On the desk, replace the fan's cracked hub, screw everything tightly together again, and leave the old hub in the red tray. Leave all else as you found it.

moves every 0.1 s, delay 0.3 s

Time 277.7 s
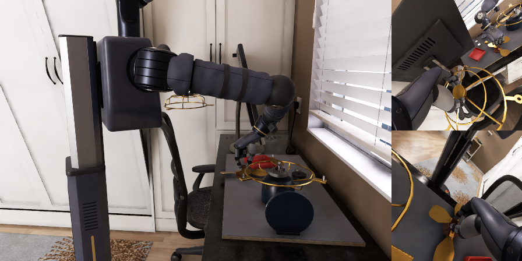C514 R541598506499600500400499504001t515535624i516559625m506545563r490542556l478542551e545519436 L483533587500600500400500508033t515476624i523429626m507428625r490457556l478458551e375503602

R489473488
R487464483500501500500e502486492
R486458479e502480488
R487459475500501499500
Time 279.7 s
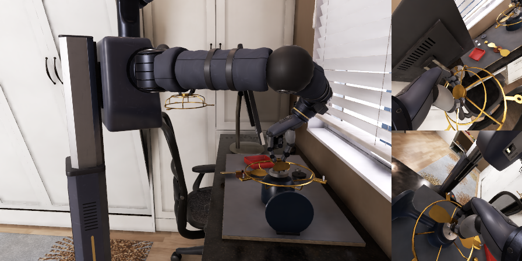C514 R559572450500600500401500515001t515535624i516559625m506545563r490542556l478542551e534504385 L483533587500600500400500508033t515476624i523429626m507428625r490457556l478458551e375503602

hold
hold
hold
R498500500
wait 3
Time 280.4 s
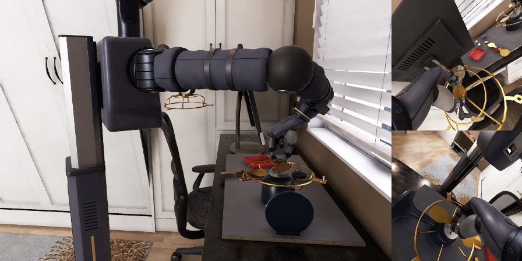C514 R559572450500600500401500514001t515535624i516559625m506545563r490542556l478542551e534504385 L483533587500600500400500508033t515476624i523429626m507428625r490457556l478458551e375503602

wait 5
R498506498500501500500
R498512498500502500500
R499513498
R499511499
R498507499
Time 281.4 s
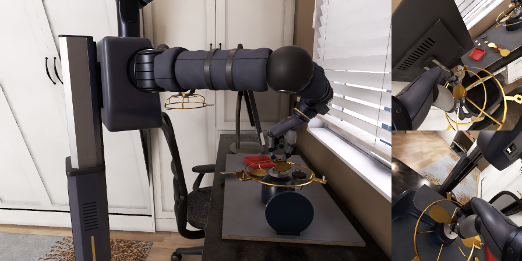C514 R559573450500600500401500515001t515535624i516559625m506545563r490542556l478542551e534504385 L483533587500600500400500508033t515476624i523429626m507428625r490457556l478458551e375503602

R498503499
hold
R498501500
hold
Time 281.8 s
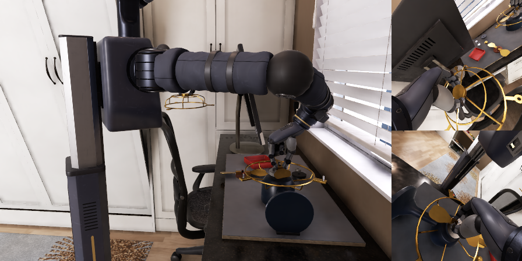C514 R559578450500600500401500516001t515535624i516559625m506545563r490542556l478542551e535506386 L483533587500600500400500508033t515476624i523429626m507428625r490457556l478458551e375503602

R497501499
R497501498
R498501497
hold
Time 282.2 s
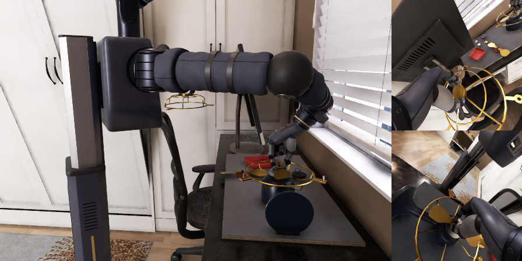C514 R559578450500600500401500516001t515535624i516559625m506545563r490542556l478542551e535506386 L483533587500600500400500508033t515476624i523429626m507428625r490457556l478458551e375503602

R499501498
R499502499
hold
R498501500
